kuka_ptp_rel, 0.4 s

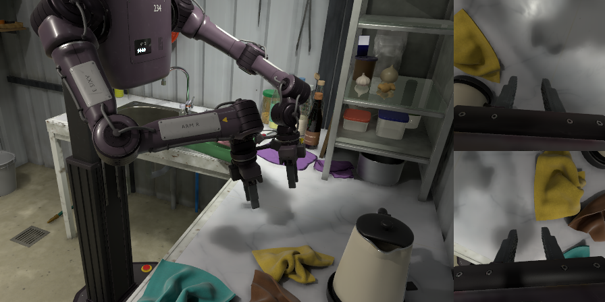R joints 39 16 -53 85 -84 -58 93, 481 -28 156, 23 6 -97, 63 -77 10, 38. L joints 55 33 -71 82 -67 -34 -49, 552 132 156, 26 -7 -96, -11 99 -10, 38. Torso joints 881. Camera 749 -806 676, -37 83 -42, 90 43 5

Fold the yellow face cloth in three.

R: PTP_REL {A1 0.02, A2 -0.03, A3 -0.01, A4 -0.06, A5 0.02, A6 0.00, A7 -0.02}
